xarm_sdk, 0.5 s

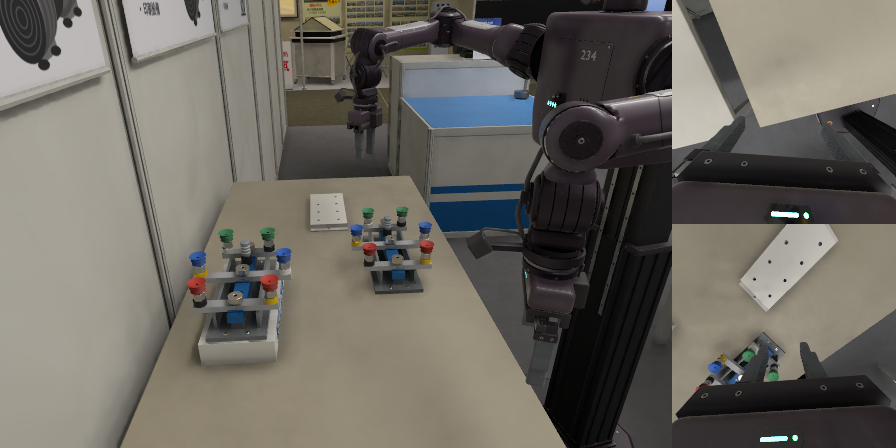R 435 -403 230, 0 1 -100, -75 -66 0, 45. L 435 381 191, 0 0 -100, -52 -86 0, 110. Base. Camera 798 792 609, -20 -88 -44, -97 23 -2
right.set_servo_cartesian([434.6, -402.9, 230.0, -179.8, 0.3, -48.5])
right.set_gripper_position(346)
left.set_servo_cartesian([435.5, 381.4, 190.6, -180.0, 0.0, -31.2])
left.set_gripper_position(850)
base.move(0.0, 0.0, 0.0)

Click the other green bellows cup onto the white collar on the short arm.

right.set_servo_cartesian([432.7, -414.5, 230.6, -180.2, 0.2, -48.5])
left.set_servo_cartesian([435.7, 381.8, 190.7, -180.0, 0.0, -31.2])
